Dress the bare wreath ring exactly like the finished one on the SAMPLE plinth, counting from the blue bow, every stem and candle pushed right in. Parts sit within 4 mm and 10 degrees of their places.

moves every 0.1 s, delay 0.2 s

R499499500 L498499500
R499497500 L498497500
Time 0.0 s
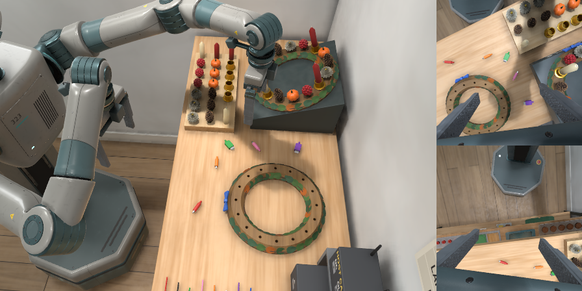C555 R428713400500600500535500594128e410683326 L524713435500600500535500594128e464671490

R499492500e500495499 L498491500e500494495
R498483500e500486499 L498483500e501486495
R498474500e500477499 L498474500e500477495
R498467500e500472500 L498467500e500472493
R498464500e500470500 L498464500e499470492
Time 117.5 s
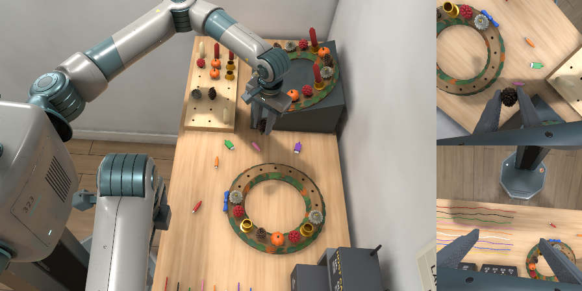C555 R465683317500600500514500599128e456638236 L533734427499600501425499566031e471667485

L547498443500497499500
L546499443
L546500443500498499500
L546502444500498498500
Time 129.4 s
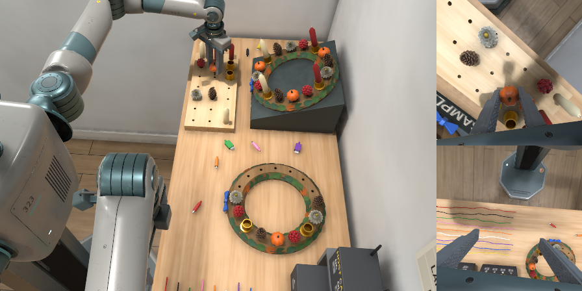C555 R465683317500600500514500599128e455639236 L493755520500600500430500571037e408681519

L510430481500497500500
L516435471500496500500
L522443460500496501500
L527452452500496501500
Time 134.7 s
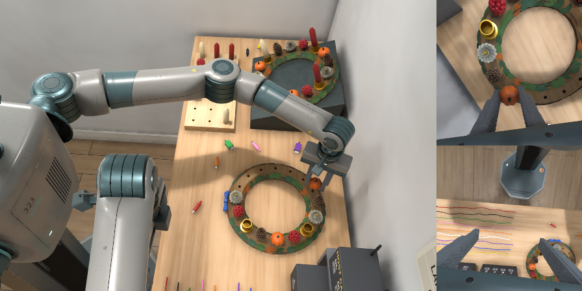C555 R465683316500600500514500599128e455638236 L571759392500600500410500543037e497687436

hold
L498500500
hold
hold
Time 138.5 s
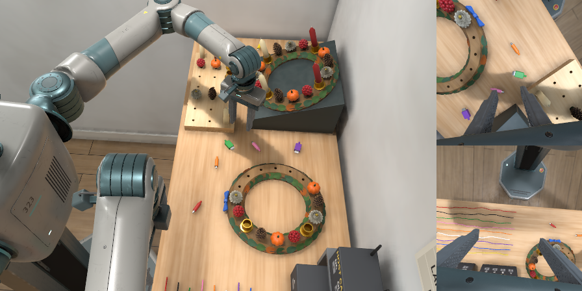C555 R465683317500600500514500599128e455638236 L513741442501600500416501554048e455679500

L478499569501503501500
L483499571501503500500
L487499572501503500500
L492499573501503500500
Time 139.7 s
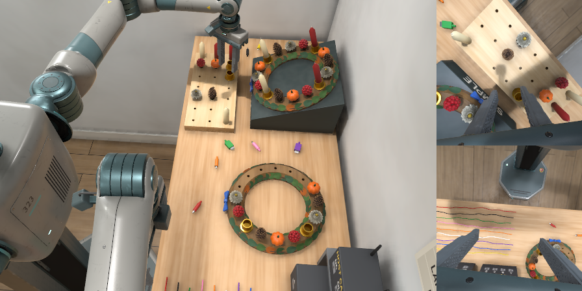C555 R465683317500600500514500599128e455639236 L506742509499600499422500563048e421679517

hold
hold
hold
L499499499
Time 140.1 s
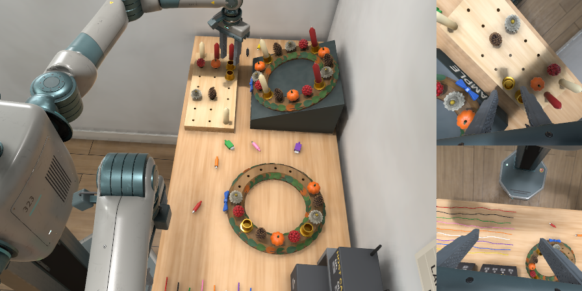C555 R465683317500600500514500599128e455639235 L507744519499600500423500563048e422680516

hold
hold
hold
L499498498
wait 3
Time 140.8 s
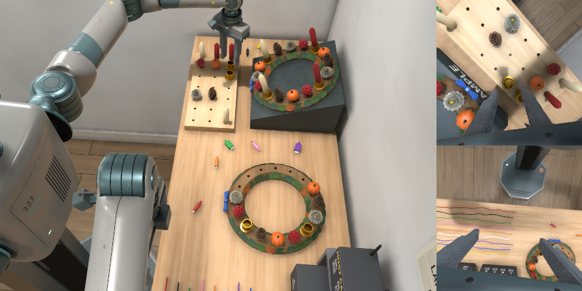C555 R465683317500600500514500599128e455638236 L507745519500600500423500563048e422680516

L499514499500500500494
L499528499
L499541499
L499544499
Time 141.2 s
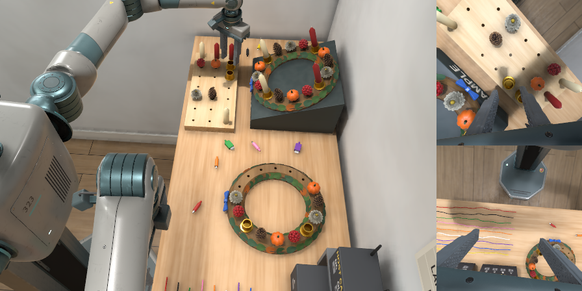C555 R465683317500600500514500599128e455638236 L508745519500600500423500563042e422680516

L499539499
L499531499
L498521499
L499513499
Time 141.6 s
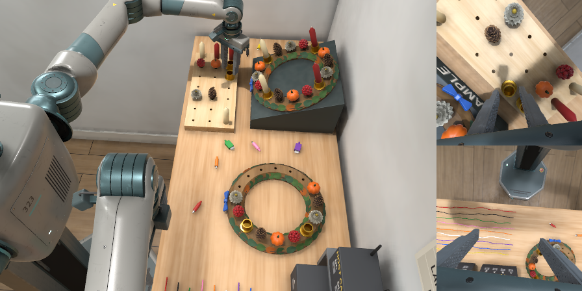C555 R465683317500600500514500599128e455639236 L508758519499600500423499563042e423682516

hold
L499502499
hold
hold
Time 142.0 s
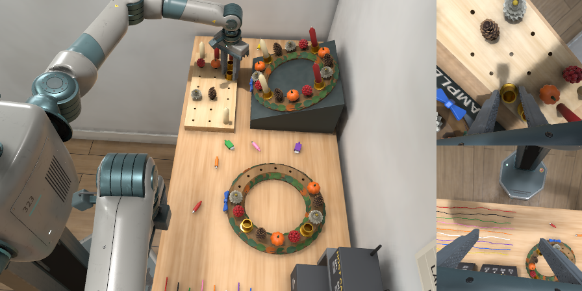C555 R465683317500600500514500599128e455639235 L508764519500600500423500563042e424683516

hold
L499498499500500499460
L499498499500500500460
L499498499500500500462
hold
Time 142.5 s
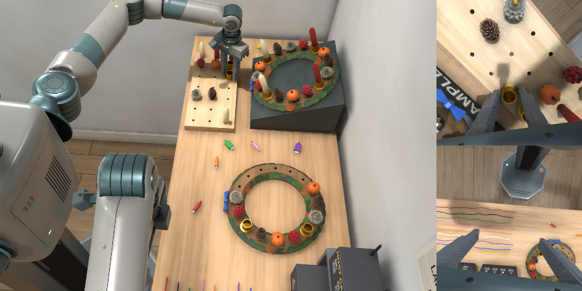C555 R465683317500600500514500599128e455638235 L508765518500600500423500563037e423683516

hold
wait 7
L498481500
L498464500
L499444499
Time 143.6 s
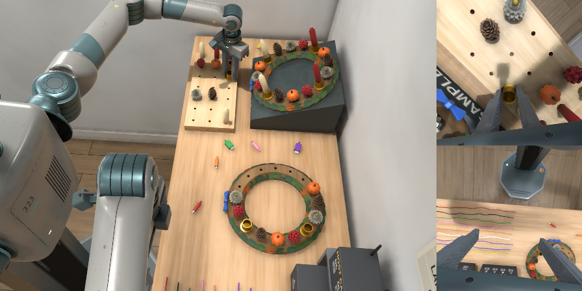C555 R465683317500600500514500599128e455638235 L508765518500600500423500563028e424683516

L498434499
L499428499500497500500
L499426498500494500500
Re501501501 L502426494500492500500e513488496
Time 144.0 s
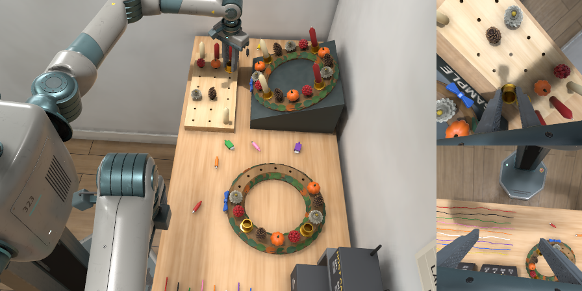C555 R465683317500600500514500599128e455638235 L508751519500600500423500563028e422681516

L505429487500491500500
L511435474500491500500
L517442461500490500500
L523456449500491501500
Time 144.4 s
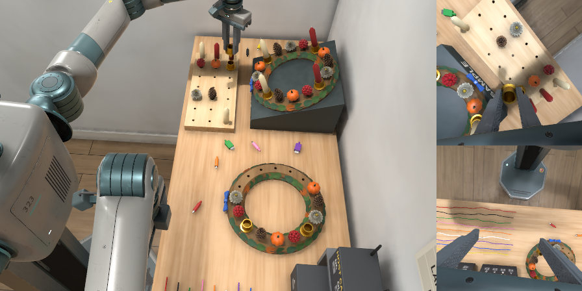C555 R465683317500600500514500599128e455639235 L508729517500600500419500558028e424678516

L527467442500491501500
L529477438500491501500
L531483436500490500500
L531488434500490499500e544490476
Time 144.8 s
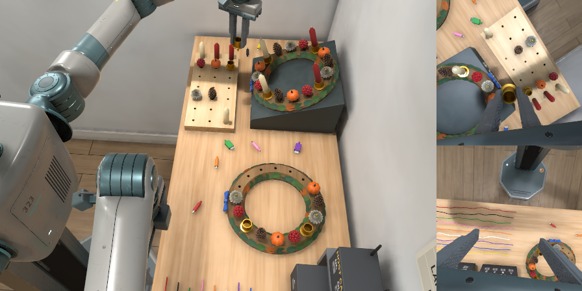C555 R465683317500600500514500599128e455638235 L515714504500600500413500549028e435674512

L531492433500490499500e543489474
L531495433500491499500
L531497433500491500500
L531499433500491500500e544490466
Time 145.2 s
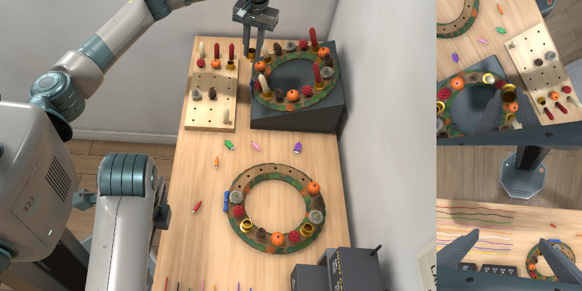C555 R465683317500600500514500599128e455638236 L524710486500600500409500541028e448671505

L531500433499491500500e541487465
L531501433499490499500
L531502434500490499500
L531505434500490499500
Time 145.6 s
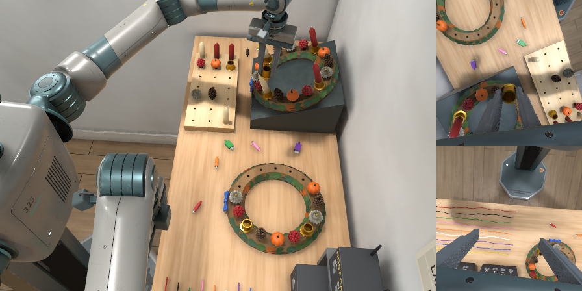C555 R465683317500600500514500599128e455638236 L535710463499600500405499530028e461668495

L531508433500491499500
L531511434500491499500
L531514435500491499500
L530518436500491499500
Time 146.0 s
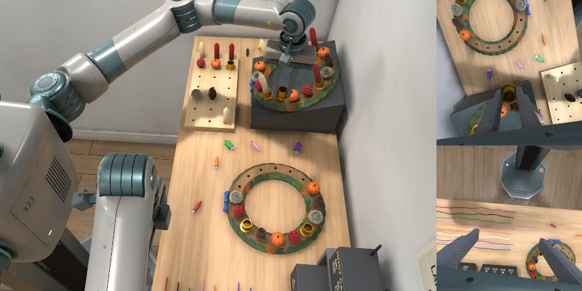C555 R465683317500600500514500599128e455638236 L545711445499600500402499521028e474666482

L529524438500491499500
L527531441500490499500
L525539446500490499500
L521548454500490499500
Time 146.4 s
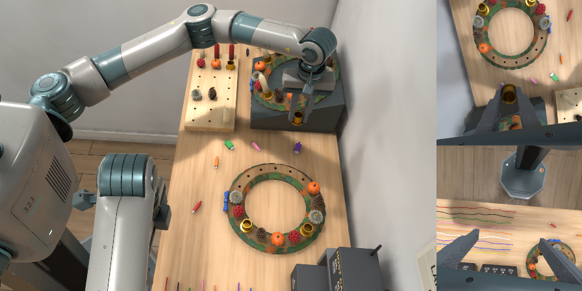C555 R465683317500600500514500599128e455638236 L555716425499600500401499511028e485667466

L517554463500491499500
L510553475
L505546486
L502530494
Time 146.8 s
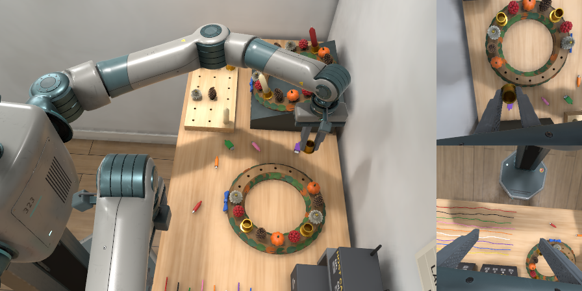C555 R465683316500600500514500599128e455638236 L563729408499600500400499500028e492673452

hold
hold
hold
hold
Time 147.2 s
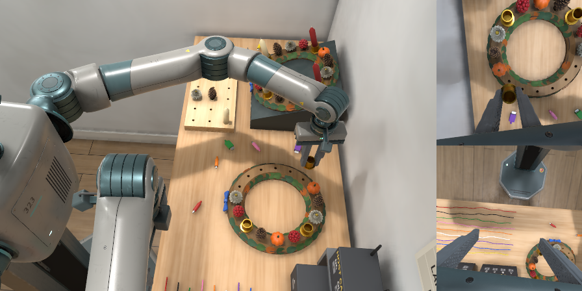C555 R465683317500600500514500599128e455638236 L565743403500600500400500496028e494679450

hold
hold
L498499500
L498499501
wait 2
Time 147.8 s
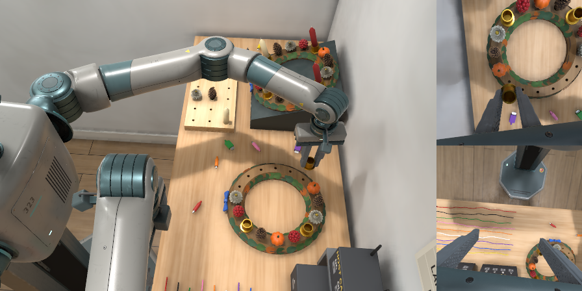C555 R465683316500600500514500599128e455638236 L565744403500600500400500496028e494680450

hold
hold
L499510499
L498521499e503508495
L498532499
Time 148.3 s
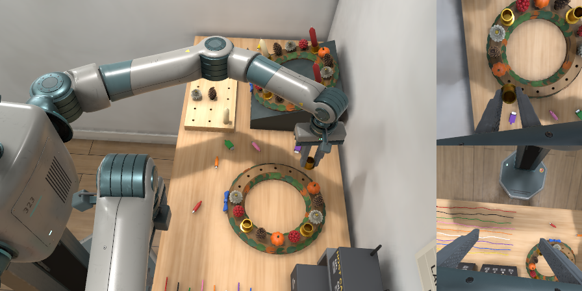C555 R465683316500600500514500599128e455638236 L565744403500600500400500496028e494680450

L498534499
L499530499
L498526500
L499521500
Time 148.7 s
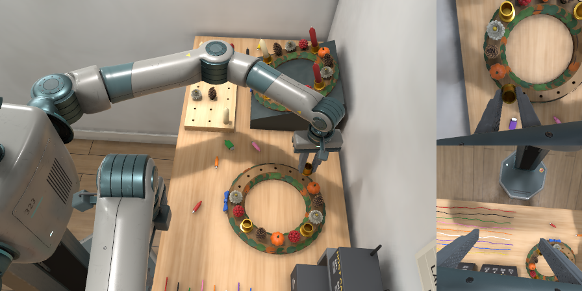C555 R465683316500600500514500599128e455639236 L565753403500600500400500496028e494683450

L498516500
hold
hold
hold
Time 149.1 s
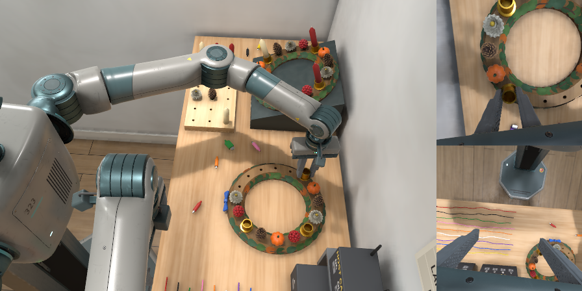C555 R465683316500600500514500599128e455639236 L565760403500600500400500496028e493687450

L499499500
hold
hold
L498504500
L498509500
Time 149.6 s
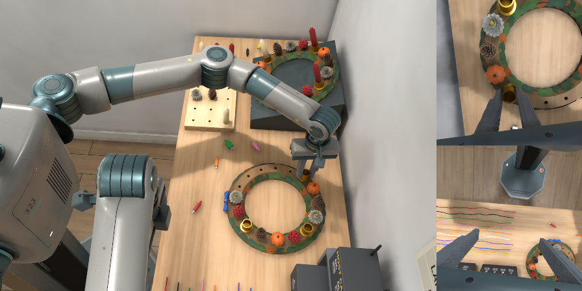C555 R465683316500600500514500599128e455639236 L565761403500600500400500496028e493688450

L498512500
L499511500
L499508500
hold
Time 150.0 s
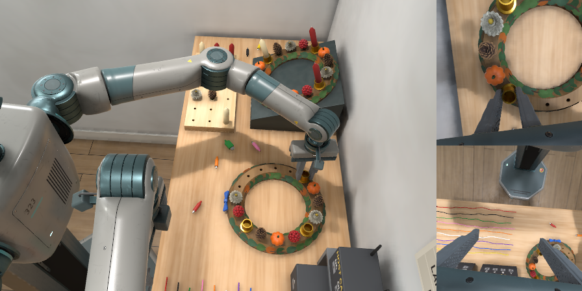C555 R465683316500600500514500599128e455639236 L565764403500600500400500496028e493689450

hold
hold
hold
L498500500500499500519
L498499500
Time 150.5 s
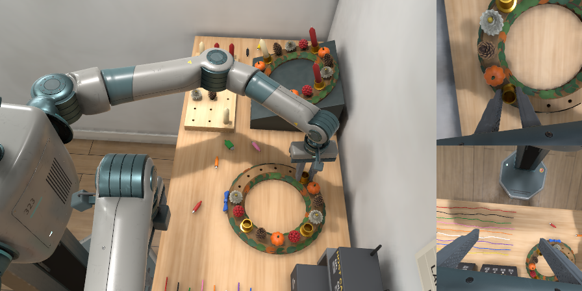C555 R465683316500600500514500599128e455639236 L565765403500600500400500496028e494690449

hold
L499494500500500500500
L499487500
L497477500
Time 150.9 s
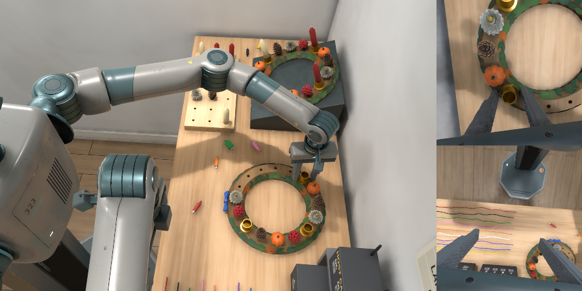C555 R466683316500600500514500599128e455639236 L565765403500600500400500495047e493690449

L490462504
L479450510
L464449519500497500500
L451456528500494500500
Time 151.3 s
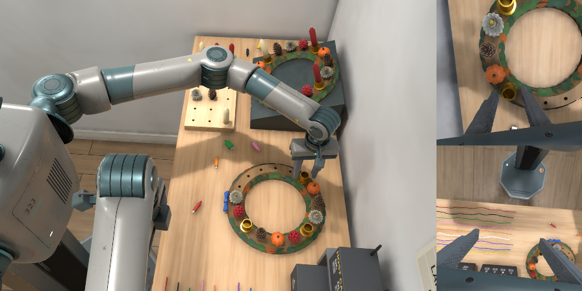C555 R465683316500600500514500599128e455639236 L565760403500600500400500495047e493687450

L442467535500492501500
L438476539499491501500
L437485542500490501500
L437490544500490501500
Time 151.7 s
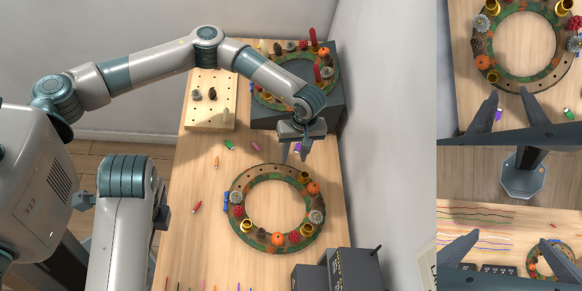C555 R465683316500600500514500599128e455639236 L552745410501600500400501491047e486680466

L438494546500490501500
L439496549500490501500e450498552
L441498552500490502500
L444499554500490502500
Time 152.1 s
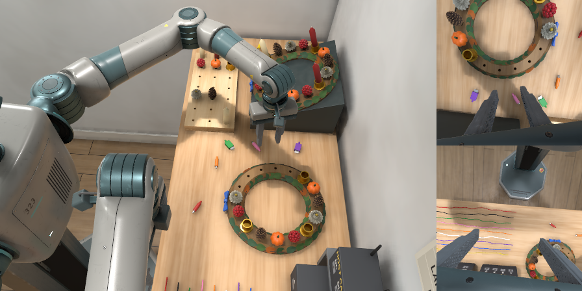C555 R465683317500600500514500599128e455639236 L533741424501600500402501481047e473679485

L446499556499490502500
L448500557500490501500
L451499559500490501500
L454499561500490501500
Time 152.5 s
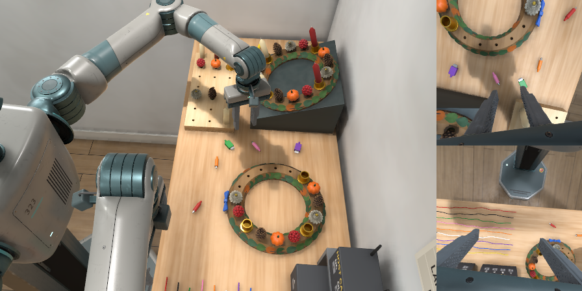C555 R465683317500600500514500599128e455639236 L518741439501600500404501472047e455679501

L457499563500490501500
L460499565500490501500
L463499566500490501500
L465499568500490500500
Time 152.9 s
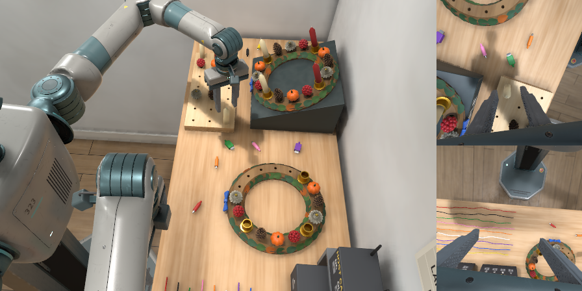C555 R465683317500600500514500599128e455639236 L501741460500600500408500460047e434680512

L469499569501490500500
L471499571501490500500
L474499571501490500500
L477499572501490500500
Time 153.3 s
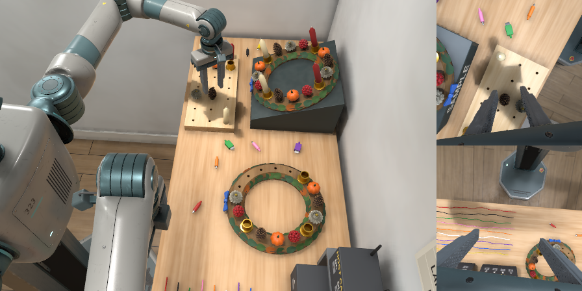C555 R465683317500600500514500599128e455639236 L492741479500600499413500451047e413681518

L480498573501490500500
L483498574501491500500
Re502501501 L485499575501491500500e484501501
L488501572501491500500e491501501
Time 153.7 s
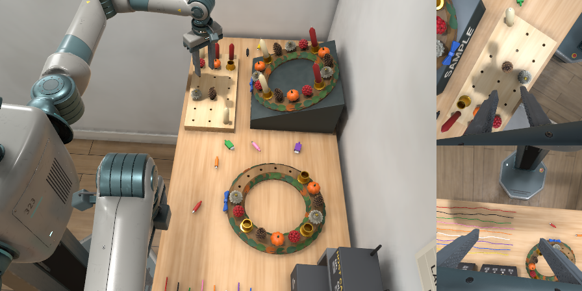C555 R465683317500600500514500599128e455640236 L483741505500600499419500441047e400681520

L491505562501493500500e497502501
L493509547e501501501
L496508529
hold
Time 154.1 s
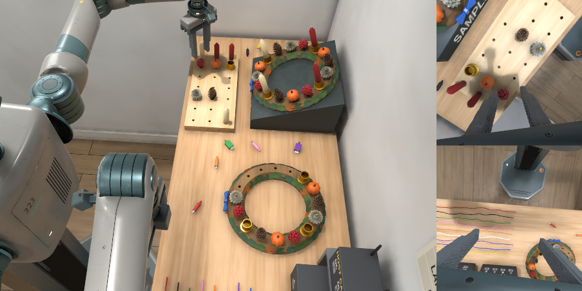C555 R465683317500600500514500599128e455639236 L480742528500600499425499434047e395681520

hold
hold
hold
hold
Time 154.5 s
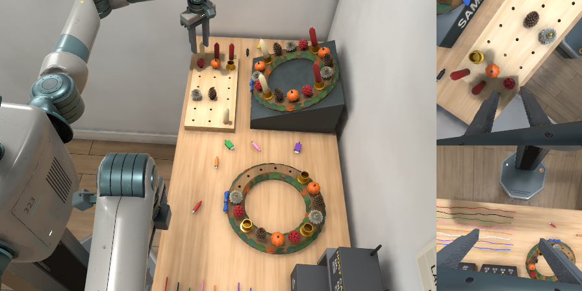C555 R465683317500600500514500599128e455640236 L479744535500600500426500432047e395681520

hold
hold
L499499498
hold
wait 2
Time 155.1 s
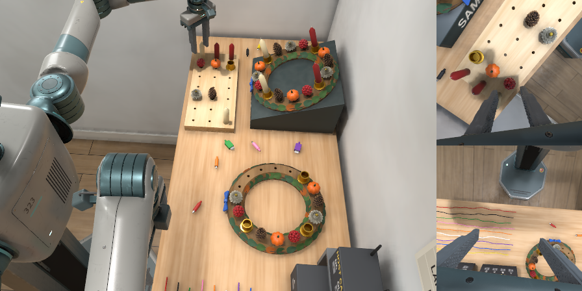C555 R465683317500600500514500599128e455639236 L479744535500600500426500433047e395681520

hold
L498514499
L498529499
L498543499
L498546499
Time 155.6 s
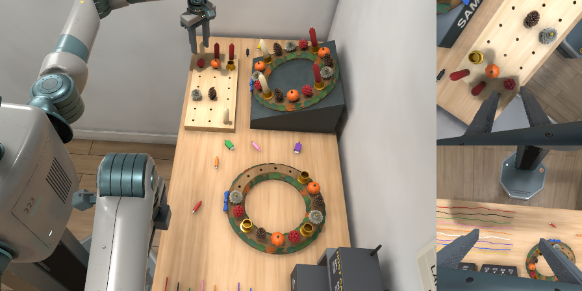C555 R465683317500600500514500599128e455639236 L479745535500600500426500433047e395681520

L498541499
L498532499
L499521499
L499513499
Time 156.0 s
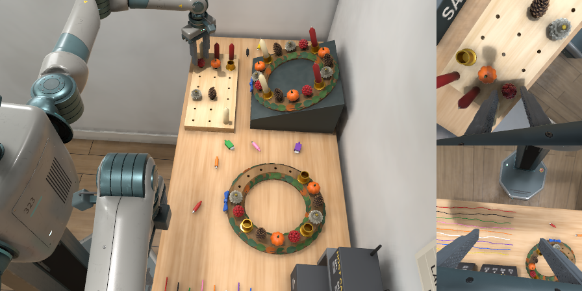C555 R465683317500600500514500599128e455639236 L479760535500600500426500432047e395681520

hold
hold
hold
hold
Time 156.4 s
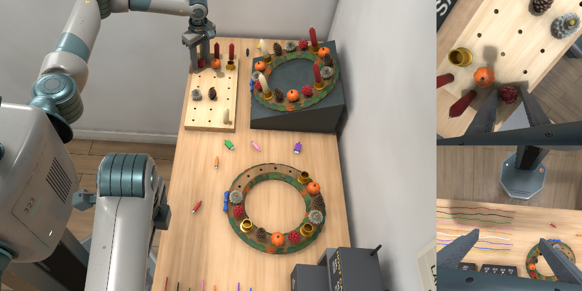C555 R465683317500600500514500599128e455639236 L478765535500600500426500432047e396681520

L499498499500500500494
hold
L499498499500500500494
hold
L499499499500500500494
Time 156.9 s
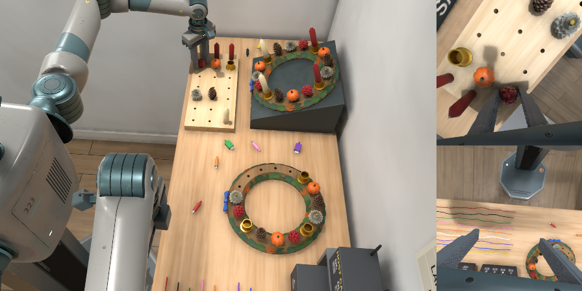C555 R465683317500600500514500599128e455639236 L478765535500600500426500433041e396681520

hold
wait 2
L499482500500500500494
L499465499e497501501
L501446496e497501501
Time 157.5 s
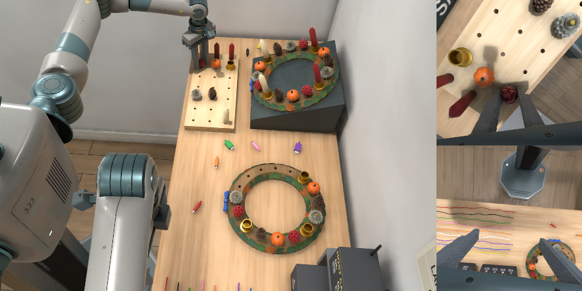C555 R465683317500600500514500599128e455639236 L479765535500600500426500432034e396681520

L503436492e502501500
L509433484e510500500
L514435475
L520441465
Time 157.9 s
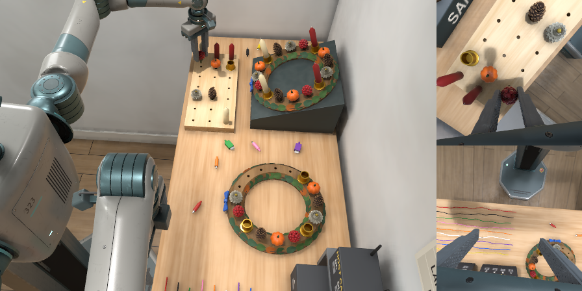C555 R465683317500600500514500599128e455640236 L479752534500600500426500433034e395681520

L525447458
L528455451
L531461447
L533468443
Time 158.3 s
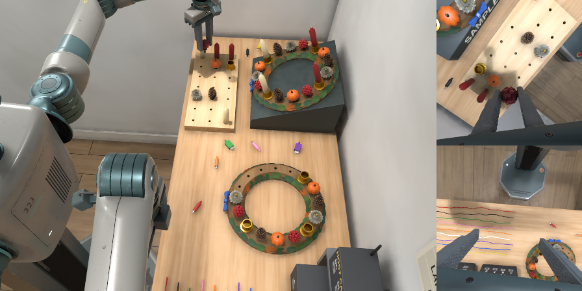C555 R465683317500600500514500599128e455639236 L484735527500600500426500432034e401680520

L534473441
L535478440
L536482439
L536485438
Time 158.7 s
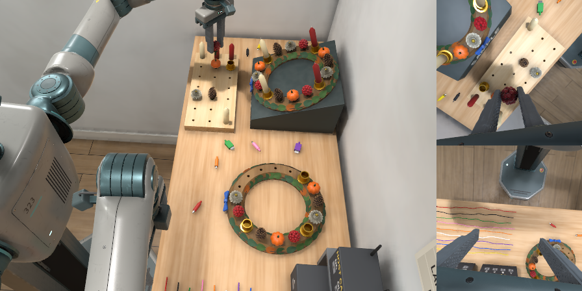C555 R465683317500600500514500599128e455639236 L495722508500600500426500432034e414679518

L537488437e551491481
L537490437
L537492437
L537494437
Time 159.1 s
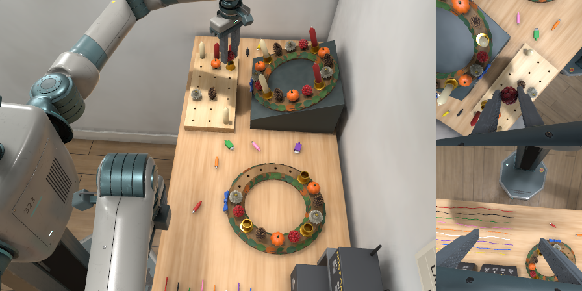C555 R465683317500600500514500599128e455639236 L507718489499600500426500432034e430677514

L537496437
L537498437
L537499437
L537500437
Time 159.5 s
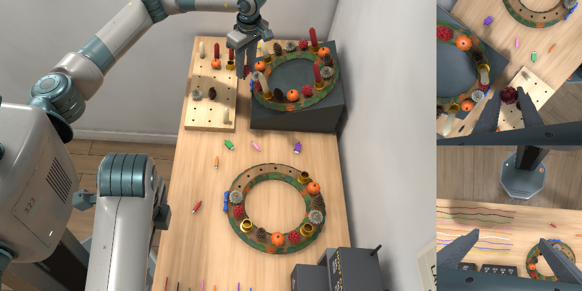C555 R465683317500600500514500599128e455639236 L519716470499600500426499432034e447674505

L536502437
L536505437e546495457
L536508438
L536512438
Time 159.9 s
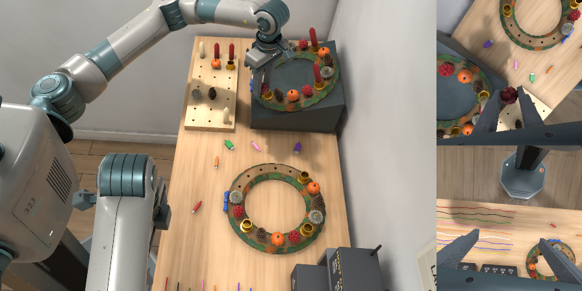C555 R465683317500600500514500599128e455639236 L531716450499600500426499432034e463673494

L536516439
L534524441
L532531445
L528542452
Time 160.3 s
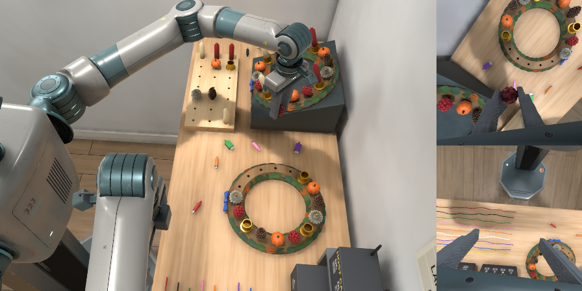C555 R465683317500600500514500599128e455639236 L543720431499600500426499432034e477672479

L523549460
L515550473
L509544484
L503529493
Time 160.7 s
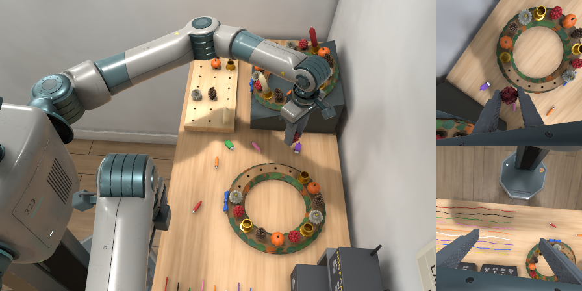C555 R465683316500600500514500599128e455639236 L553732415499600500426499432034e486677465

hold
hold
hold
hold
